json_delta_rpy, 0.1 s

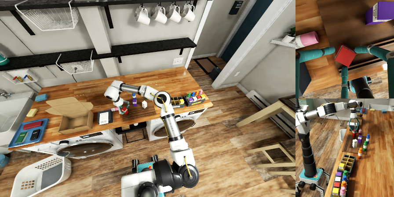R 573 122 1119, 14 -11 -98, -67 -75 -1, 51, tips 0 -32 199, 28 16 199, -28 16 199. Camera 59 -16 1936, 59 -11 -80, -18 -98 0

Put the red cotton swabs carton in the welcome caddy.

{}
